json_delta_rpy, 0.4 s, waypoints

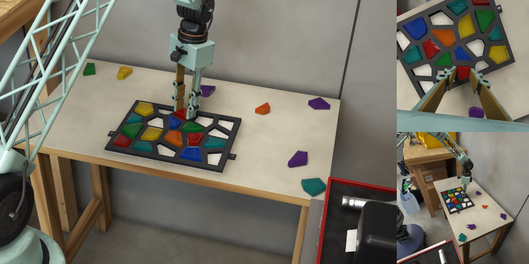R 844 -152 896, -9 6 -99, 52 85 0, 44. Camera -609 -572 1935, 77 20 -60, 27 -96 2

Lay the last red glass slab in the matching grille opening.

{"arm": {"position": {"x": 0.3, "y": -0.1, "z": -4.4}, "rotation": {"roll": 0.0, "pitch": -0.1, "yaw": 0.0}, "grip": 0.34}}
